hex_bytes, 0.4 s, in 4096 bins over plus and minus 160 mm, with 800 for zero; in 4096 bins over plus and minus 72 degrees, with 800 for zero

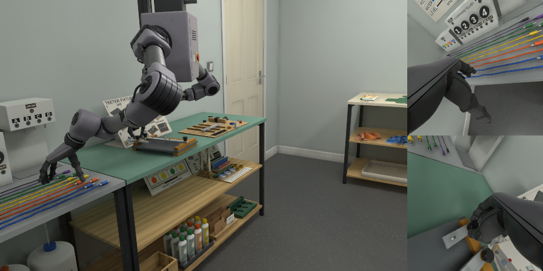R -387 464 1781, 1 100 -1, -99 1 -15, 18, tips 14 30 124, 22 63 125, 5 63 124, -11 40 59, -27 38 54. L -482 408 1042, 0 100 0, 99 0 -10, 96, tips 15 12 123, 26 -105 124, 5 -106 125, -16 -106 122, -40 -102 103. Base. Camera 541, -1 26 97, 100 4 0

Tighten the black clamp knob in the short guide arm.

7E68147FF802801D4EF738008008008008008008008008007FE8137E07FF80E7E6800800800800800800000800800800800800800800800800800800800800800800800800800
